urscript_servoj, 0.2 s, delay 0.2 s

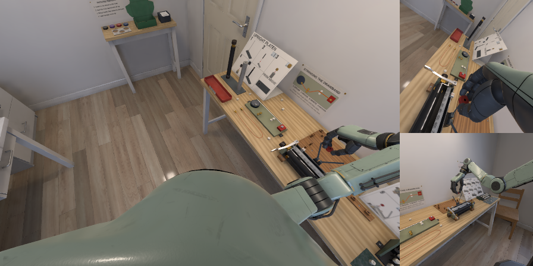R joints 63 49 70 40 -111 -70, 480 -508 210, -1 -1 -100, 91 41 -1, 16, tips 20 38 148, 31 73 149, 8 73 150, -14 51 67. Torso joints 615. Base. Camera 99 10 801, 54 8 -84, 15 -99 0
servoj([1.0930, 0.8498, 1.2231, 0.6902, -1.9365, -1.2186])
rq_move(220)
set_thumb([0.020, 0.038, 0.148])
set_index([0.031, 0.073, 0.149])
set_middle([0.008, 0.073, 0.150])
set_ring([-0.014, 0.051, 0.067])
set_torso([0.615])
set_base([0.000, 0.000, 0.0000])

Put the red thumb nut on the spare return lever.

servoj([0.9764, 0.8785, 1.0380, 0.6842, -1.8921, -1.4157])
rq_move(252)
set_thumb([0.021, 0.056, 0.143])
set_index([0.030, 0.065, 0.147])
set_middle([0.008, 0.063, 0.146])
set_base([0.000, 0.000, -0.0001])
